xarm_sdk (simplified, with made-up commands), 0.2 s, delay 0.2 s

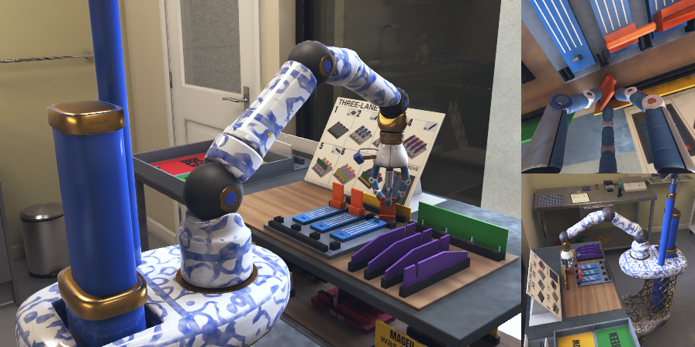R 621 69 74, 0 0 -100, 77 64 0, 23, tips 0 -20 147, 17 10 147, -17 9 147. Base. Camera -420 -849 553, 55 79 -29, 82 -58 -2
arm.set_servo_cartesian([621.0, 68.6, 74.2, -179.9, -0.1, 129.8])
arm.set_gripper_position(140)
arm.move_thumb(0.0, -19.9, 146.9)
arm.move_index(16.9, 10.1, 146.8)
arm.move_middle(-17.0, 9.5, 146.9)
base.move(0.0, 0.0, 0.0)

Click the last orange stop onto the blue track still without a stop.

arm.set_servo_cartesian([620.9, 68.9, 72.3, -180.0, 0.0, 129.8])
arm.set_gripper_position(82)
arm.move_thumb(0.0, -13.9, 146.9)
arm.move_index(11.9, 7.1, 146.8)
arm.move_middle(-12.0, 6.5, 146.9)
base.move(0.0, 0.1, 0.0)
